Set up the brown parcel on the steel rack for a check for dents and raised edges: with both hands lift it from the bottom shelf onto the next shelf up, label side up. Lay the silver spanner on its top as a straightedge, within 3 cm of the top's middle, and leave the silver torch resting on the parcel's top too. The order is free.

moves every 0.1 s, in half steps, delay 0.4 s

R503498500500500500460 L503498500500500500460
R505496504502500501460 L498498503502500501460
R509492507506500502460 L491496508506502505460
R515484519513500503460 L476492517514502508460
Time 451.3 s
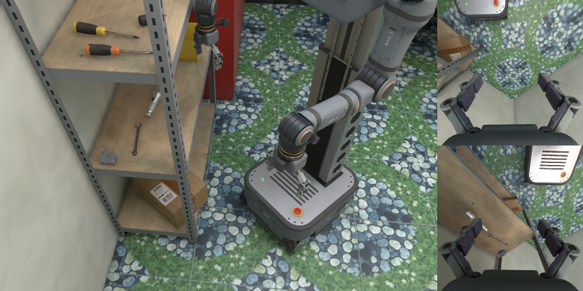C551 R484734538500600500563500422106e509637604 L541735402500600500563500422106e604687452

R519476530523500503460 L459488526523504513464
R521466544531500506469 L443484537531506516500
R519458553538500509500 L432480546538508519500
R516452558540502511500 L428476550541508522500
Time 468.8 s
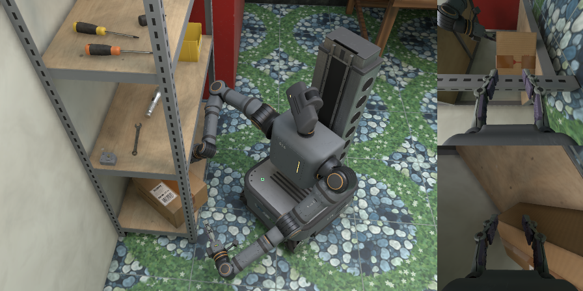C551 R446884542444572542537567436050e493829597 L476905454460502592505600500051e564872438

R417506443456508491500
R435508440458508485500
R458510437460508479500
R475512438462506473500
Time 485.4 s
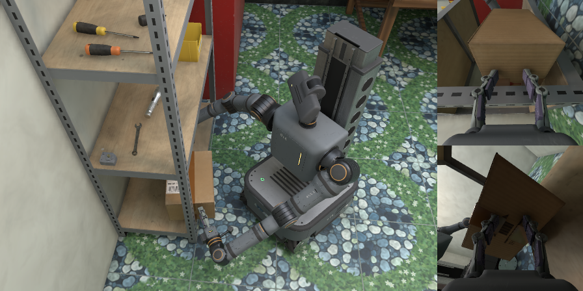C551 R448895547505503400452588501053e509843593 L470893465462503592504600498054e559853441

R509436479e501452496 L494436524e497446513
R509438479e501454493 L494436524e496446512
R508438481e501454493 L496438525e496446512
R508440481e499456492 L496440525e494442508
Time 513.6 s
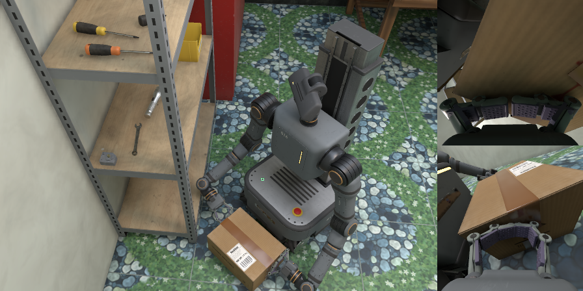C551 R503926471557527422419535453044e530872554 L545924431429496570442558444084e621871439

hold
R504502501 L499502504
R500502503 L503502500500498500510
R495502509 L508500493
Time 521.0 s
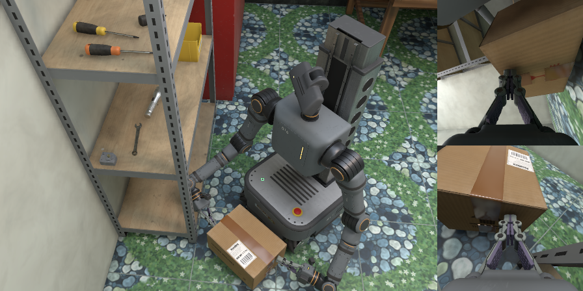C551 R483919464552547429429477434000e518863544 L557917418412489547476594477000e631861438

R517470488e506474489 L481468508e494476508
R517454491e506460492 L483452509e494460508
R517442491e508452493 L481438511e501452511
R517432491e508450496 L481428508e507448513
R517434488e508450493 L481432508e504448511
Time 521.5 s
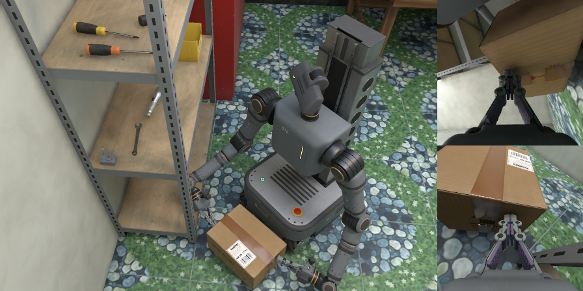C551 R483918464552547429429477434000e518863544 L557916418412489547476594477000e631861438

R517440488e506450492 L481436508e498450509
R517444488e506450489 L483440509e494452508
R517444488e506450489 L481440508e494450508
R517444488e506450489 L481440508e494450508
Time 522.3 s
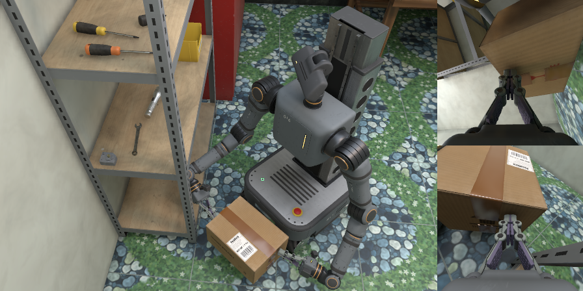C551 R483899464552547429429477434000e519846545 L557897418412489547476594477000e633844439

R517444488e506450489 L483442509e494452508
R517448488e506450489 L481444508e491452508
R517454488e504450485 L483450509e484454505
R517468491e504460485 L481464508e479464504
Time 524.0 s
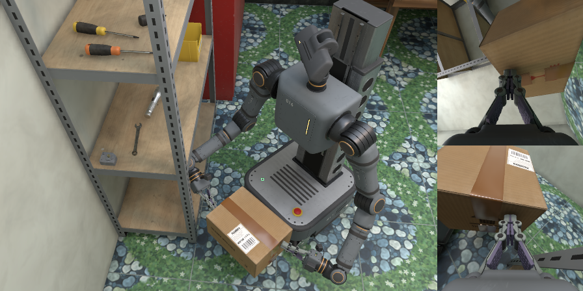C551 R485876463550547427427477435000e521826547 L558874415414489549475594477000e634822437

R561414510492520494500 L483410479500524503500
R561420520494522495500 L475418486500524503500
R557426524497524498500 L471424492502524504500
R548436522498522499500 L467434500502520504500
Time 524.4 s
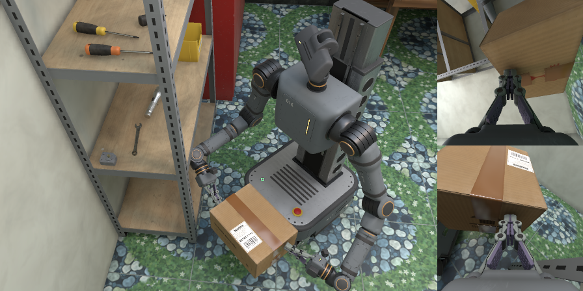C551 R491863461543546422422477443000e529827554 L559860408419490558473594480000e639818430

R541444519498518499500 L468446505502516504500
R533458510498512499500 L471460511500510503500
R525468504498506499500 L475470513500506503500
R518480496
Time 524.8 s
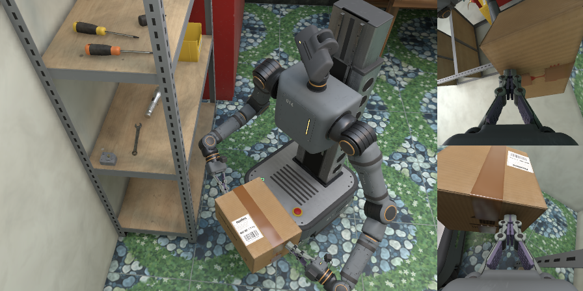C551 R499850466531545416414477455000e537823570 L558848403429490570470594484000e638815423

hold
R513492490497498498500
hold
R511492489
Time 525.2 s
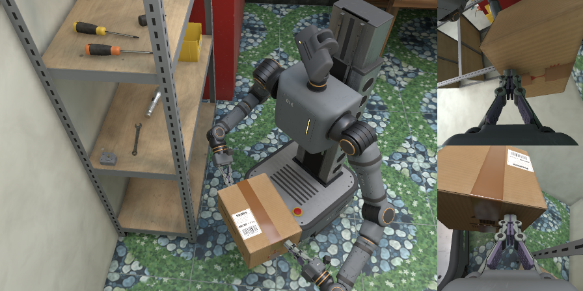C551 R502844470524547415410477463000e540817581 L556842402434489575469594486000e635814420

hold
L484492518
R510486487e516508477 L484488518e500500510
R510480487e516502477 L485480516e500492510
R511470489e517492478 L485472516e497484510
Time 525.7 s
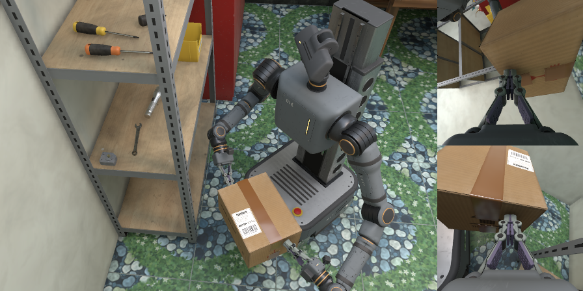C551 R503844470523547415410477463000e540816583 L556842402435489575469594486000e635814420

R511464489e517484478 L485464516e500476510
R511456489e517476478 L485456516e499468512
R511448489e516468477 L486450517e500460510
R510440487e514462478 L486442517e500454510
R510432487e513458480 L486434517e503450510
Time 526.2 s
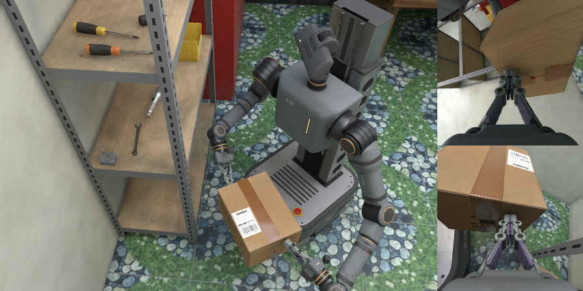C551 R503842470523547415410477463000e540814583 L556840402435489575469594486000e635812420

R510426487e509456482 L484428518e507446508
R511428489e511456483 L484430518e505448509
R511432489e512458481 L485434519e505450509
R511438489e516460479 L486438517e503452510
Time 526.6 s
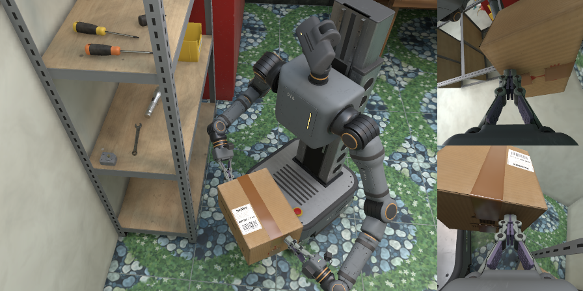C551 R503835470523547415410477463000e540807583 L556832402435489575469594486000e635805420

R511438489e517462478 L486440517e500452510
R511438489e517462478 L486442517e500452510
R511438489e516462477 L485440519e500452510
R511440489e517462478 L485442519e499454512
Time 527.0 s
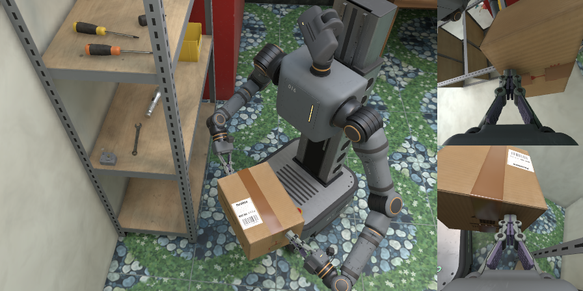C551 R503824470523547415410477463000e539797584 L555821402435489575469594486000e636795420

R510440487e516462477 L484440518e500454510
R510440487e518464476 L484444518e497454510
R510438487e516462477 L484440518e500452510
R511440489e517462478 L485442519e499452512
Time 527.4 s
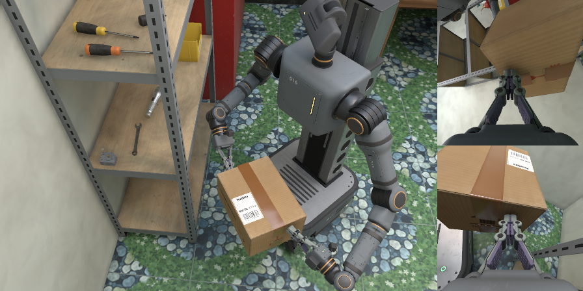C551 R503815470523547415410477463000e539788584 L556812402435489575469594486000e636786420

R511440489e518462476 L485442519e500452510
R511438489e517462478 L486440517e500452510
R511438489e517462478 L486442517e500452510
R511440489e517462478 L485442519e500454510
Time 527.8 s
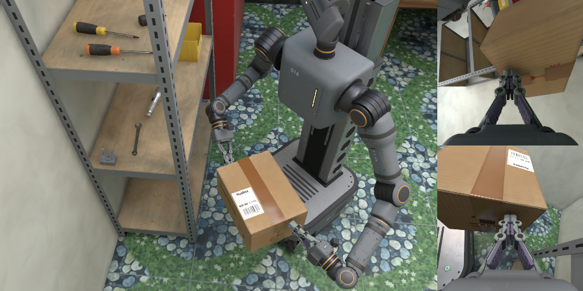C551 R503806470523547415410477463000e539779584 L555803402435489575469594486000e636777420

R511442489e517462478 L485444519e499454512
R511440489e517462478 L485440519e500454510
R511438489e516462477 L485440519e500452510
R511436489e514460478 L485438519e500452510
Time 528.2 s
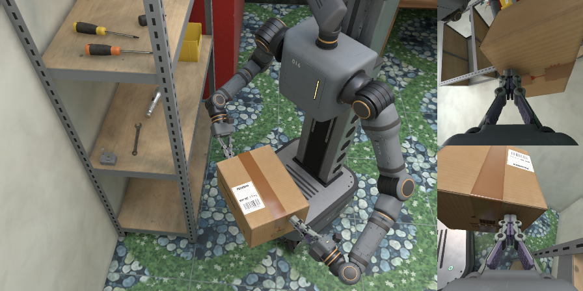C551 R503796470523547415410477463000e539770584 L556794402435489575469594486000e636767420

R511438489e516462477 L485442519e499452512
R511438489e516462477 L485440519e500452510
R511440489e518462476 L486442517e499454512
R511440489e518462476 L486440517e500452510
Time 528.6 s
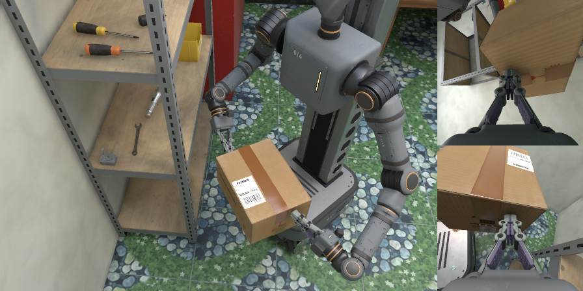C551 R503787470523547415410477463000e539761584 L556785402435489575469594486000e636758420

R511440489e518462476 L485440519e500452510
R511438489e516462477 L485440519e499452512
R511438489e516462477 L485442519e497454510
R511438489e514462478 L485440519e500454510
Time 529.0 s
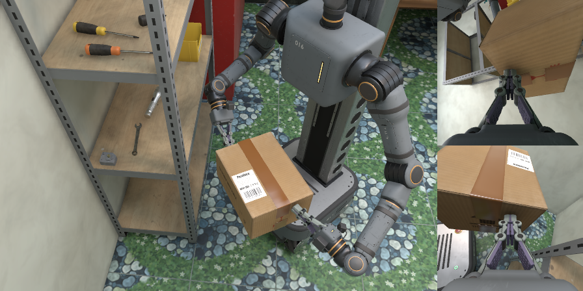C551 R503778470523547415410477463000e539751584 L556776402435489575469594486000e636749420

R511440489e516464477 L485442519e500454510
R511440489e516464477 L485442519e500454510
R511440489e516464477 L485444519e497454510
R511440489e516462477 L485442519e497454510
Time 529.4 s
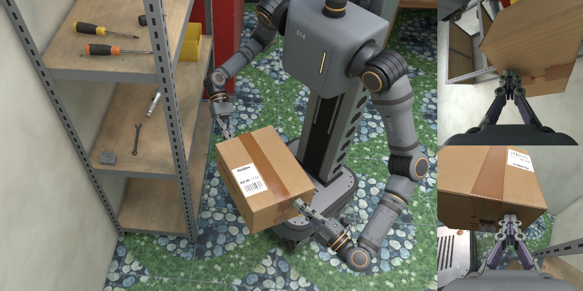C551 R503769470523547415410477463000e539742584 L556766402435489575469594486000e636740420

R511440489e518462476 L485442519e497454510
R511440489e517462475 L485442519e497452510
R511442489e518462476 L485444519e497454510
R511446489e520464475 L485448519e494456511
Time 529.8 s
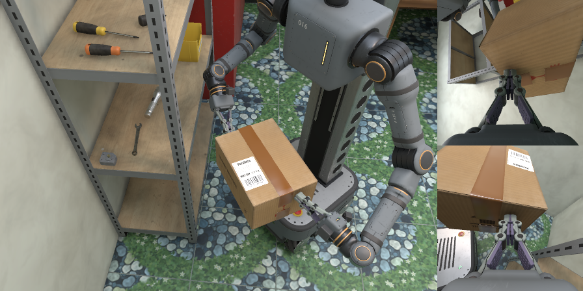C551 R503760470523547415410477463000e539733584 L556757402435489575469594486000e636731420

R511452489e522468472 L485454519e491460511
R511460489e521476473 L485462519e493468512
R511470489e520488475 L485470519e496478512
R511478489e516498477 L485480519e499490512
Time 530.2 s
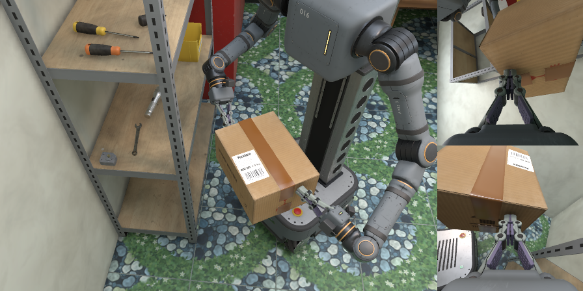C551 R503751470523547415410477463000e539724584 L556749402435489575469594486000e636722420

hold
hold
hold
R508496496 L480496525
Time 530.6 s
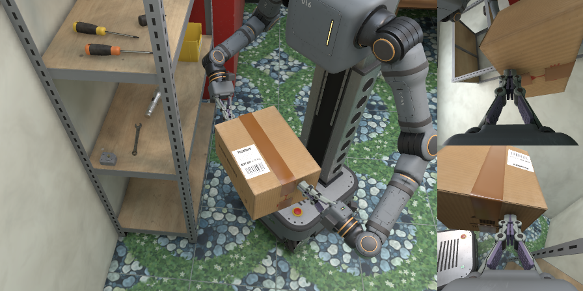C551 R503745470523547415410477463000e540717583 L556743402435489575469594486000e635715420

R504500505494498498500 L474500533
R494510524492498497500 L463510550503498502500
R487518543491500495500 L454518566
R479528562492502497500 L442528581502502501500
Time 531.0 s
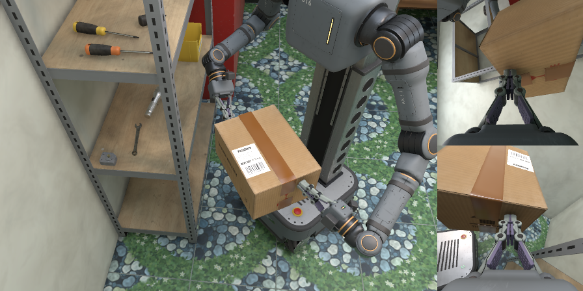C551 R503744470523547415410477463000e540716583 L556742402435489575469594486000e635714420

R477534576494506498500 L430534590500506503500
R476538583496508499500 L423538595499512502500
R476540586496510499500 L419540594499514502500
R476538586496510499500 L418538596497516500500
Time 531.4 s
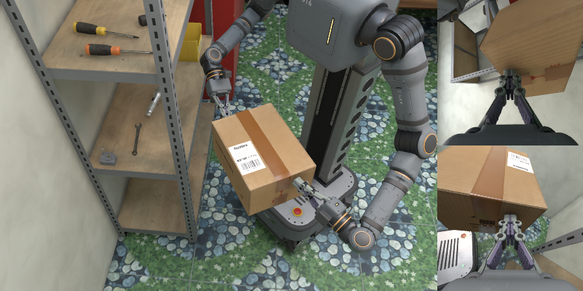C551 R500747476523544413409478464000e535711589 L552745407435488575468594488000e634716423

R476534586497510500500 L418536596497518500500
R472530585496508499500 L417530597497516500500
R468524584494506498500 L417526600499512502500
R463518583490504497500 L417522603499510502500
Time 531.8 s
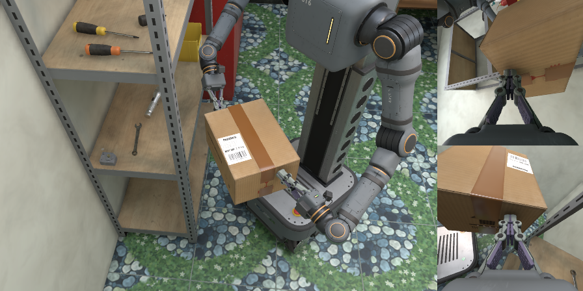C551 R493755492518543411407477471000e524694602 L541752420440488579467594490000e624722430

R463512583484502498500 L420518605500508500500
R466508583481500498500 L425514606500506500500
R473508583477500497500 L432512607500508500500
R487510581475504496500 L440512603502510501500
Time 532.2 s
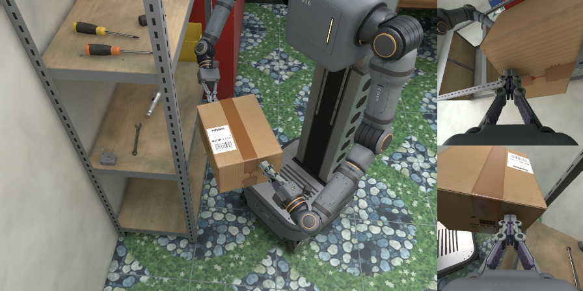C551 R486762508512542410405478477000e517683606 L529758433448489585467594491000e610726435

R503514578475506496500 L447514598500514503500
R513514574474508498500 L453514593499518502500
R519514570473510499500 L454512588499520502500
R515510562473510499500 L450508583500522500500
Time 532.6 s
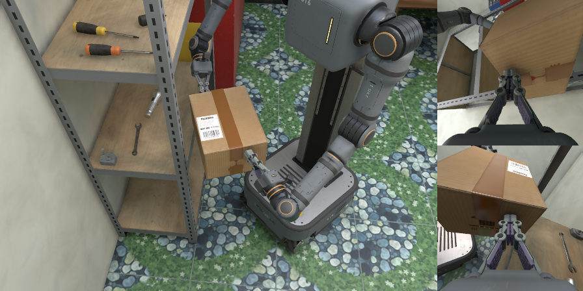C551 R479765525511533406404478481000e517683606 L518762448453490588467594493000e600727443

R507504553476510499500 L445502577500518500500
R489494537480508500500 L440492565500512500500
R474484520484504501500 L434484552502506501500
R458474505 L431474540504500501500
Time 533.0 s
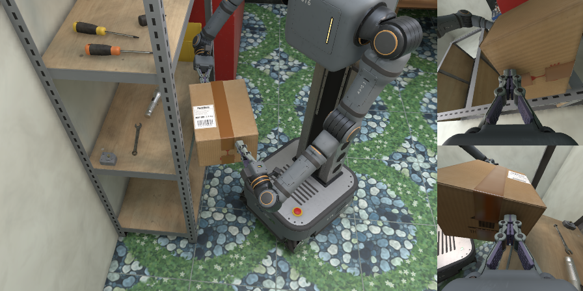C551 R479769541506520402403478490000e524691604 L511765461463491592466594496000e589725446

R448468492 L430468532504496501500
R441464485496498502500 L433464524504492501500
R443460479 L437462522503492500500
R449462478 L444462520503492500500
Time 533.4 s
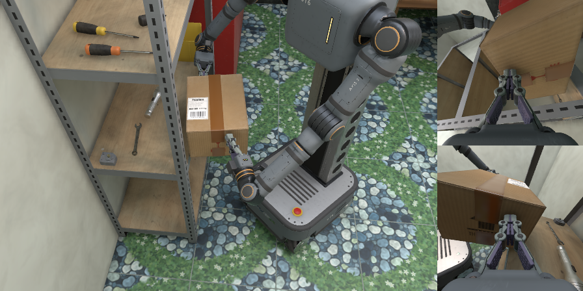C551 R476768550501510400403478497000e526698599 L501764468470491595465594498000e576720444

R457464477 L451464518504492501500
R470470477499496502500 L462470516
R480476477 L474478518
hold
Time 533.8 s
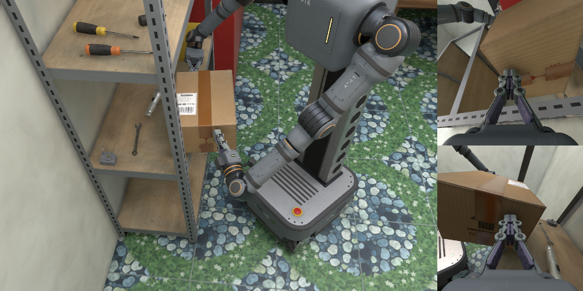C551 R466764551501508400402478498000e520698597 L491759469467490594466594498000e567714441

L491490521502498501500
hold
R505492481
hold
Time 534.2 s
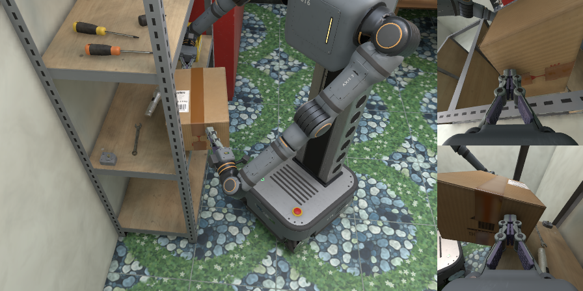C551 R460760550501508400403478497000e516697597 L485756468465489593466594498000e564711440

hold
R502490478 L492490519
R496486479 L488486519502498501500
R487478477 L480480520502496501500
R478472476497496500500 L471472518504494501500
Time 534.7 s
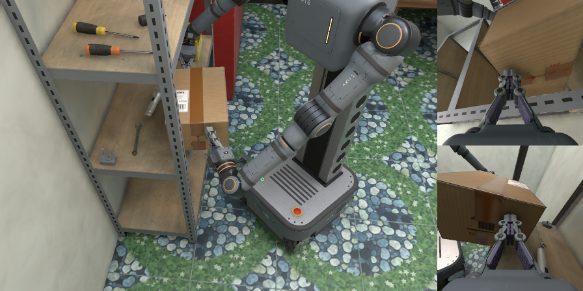C551 R460760550501508400403478497000e516697596 L485755468464489593466594498000e564711440

R470464474 L463464515504494501500
R464458472 L457458512504494501500
R459452471496496502500 L453454512504494501500
R459450471 L453452512504494501500
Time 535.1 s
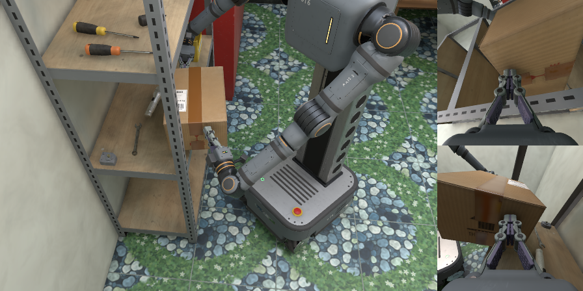C551 R458758550501508400403478497000e515697596 L483754468463489592466594497000e564711441

R465452470 L457452512504494501500
R471458472 L463456512
R482466474 L473466515
R490474477 L479474517
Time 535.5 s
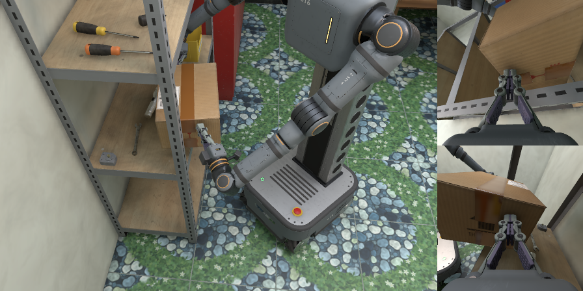C551 R451753548502507400402478496000e512696595 L477749466461488591466594498000e562709440

L488482519502498501500
R503488480
L496490522
hold
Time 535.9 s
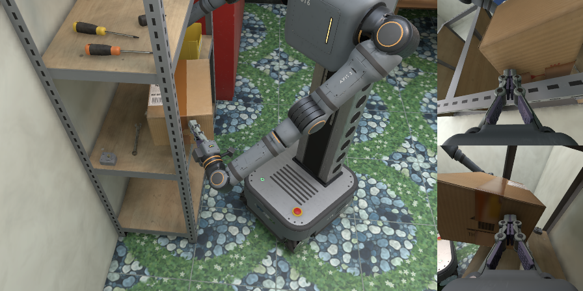C551 R445747547502507400403478496000e508694595 L472743465459487590466594498000e559706439

hold
hold
R508496481 L497496523e494502511
R508506481e498520493 L497504523e494512511
R508520481e498536493 L497520523e494526511
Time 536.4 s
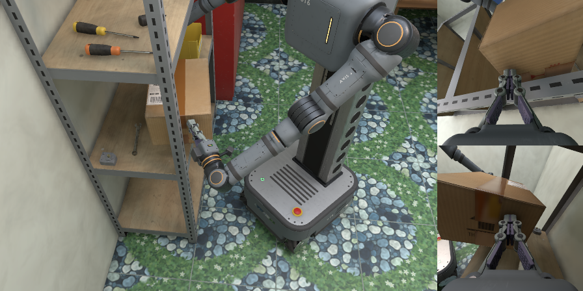C551 R444746547502507400403478496000e508693595 L471742465458487590466594497000e559706440

R508536481e497552490 L496536522e488530503
R506552479e498566486 L496552522e471516488
R506556479e498568486 L496556522e473520489
R508552481e499564492 L496552522e483534499
R508546481499496502500e500558497 L496546522e493550509
